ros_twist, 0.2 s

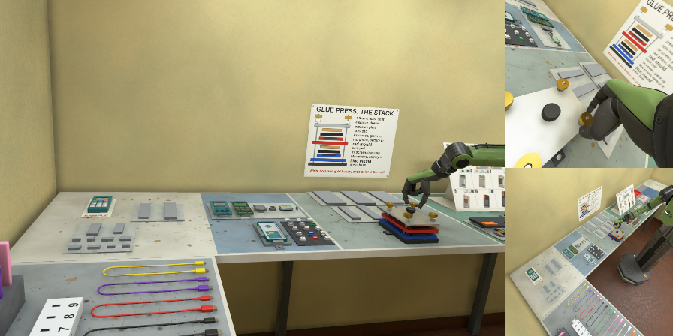R 348 -345 90, 2 -1 -100, 85 -52 2, 18, tips 15 24 124, 15 70 125, 6 44 74, -10 40 66. Base. Camera 533 1052 478, 28 -93 -23, -95 -30 7

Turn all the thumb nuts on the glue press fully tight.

twist: {linear: {x: 0.001, y: 0.004, z: 0.100}, angular: {x: 0.01, y: 0.00, z: -0.22}}
gripper: {position: 0.021}
thumb: {thumb_x: -0.001, thumb_y: -0.011, thumb_z: 0.000}
index: {index_x: -0.005, index_y: 0.013, index_z: -0.001}
middle: {middle_x: 0.000, middle_y: 0.000, middle_z: 0.000}
ring: {ring_x: 0.000, ring_y: 0.000, ring_z: 0.000}
cmd_vel: {linear: {x: 0.000, y: 0.000}, angular: {z: 0.00}}
